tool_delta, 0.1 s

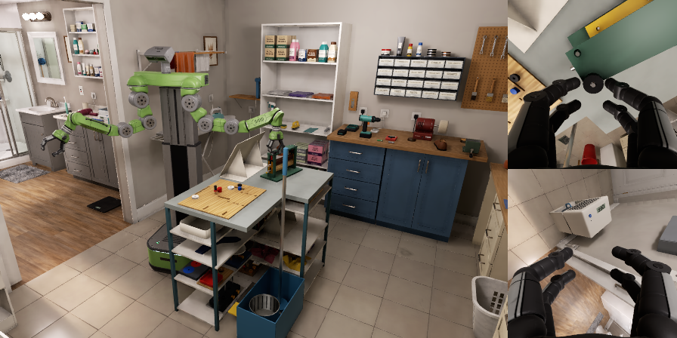R -1251 630 1961, -56 70 -44, -55 -71 -43, 53, tips 19 -34 146, 18 35 146, -18 35 146, -18 -34 146. L 151 689 2156, 0 100 0, 94 0 33, 33, tips 19 24 147, 18 -25 147, -18 -25 146, -18 24 147. Base. Camera 896, 0 35 94, 100 -1 0

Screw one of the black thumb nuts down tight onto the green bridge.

R500500500500500500501t500500500i500500500m500500500r500500500 L502509500500500439501t500500500i500500500m500500500r500500500 B500500500
